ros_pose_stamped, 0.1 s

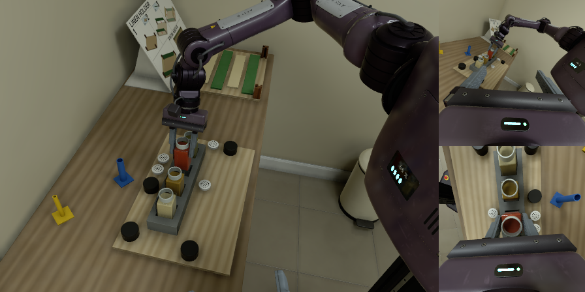R 424 -426 134, 12 31 -94, 93 -36 0, 44. L 396 67 370, -18 -97 -16, -89 9 44, 110. Camera 473 238 805, -16 -70 -70, -99 16 7
right_pose: {position: {x: 0.4241, y: -0.4255, z: 0.1343}, orientation: {x: -0.814, y: -0.557, z: -0.137, w: 0.094}}
right_gripper: {position: 0.0435}
left_pose: {position: {x: 0.3956, y: 0.0675, z: 0.3698}, orientation: {x: 0.610, y: -0.459, z: 0.291, w: 0.578}}
left_gripper: {position: 0.1100}

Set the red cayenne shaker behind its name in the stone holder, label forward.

right_pose: {position: {x: 0.4235, y: -0.4254, z: 0.1282}, orientation: {x: -0.814, y: -0.556, z: -0.137, w: 0.094}}
right_gripper: {position: 0.0333}
left_pose: {position: {x: 0.3955, y: 0.0673, z: 0.3699}, orientation: {x: 0.609, y: -0.459, z: 0.291, w: 0.578}}
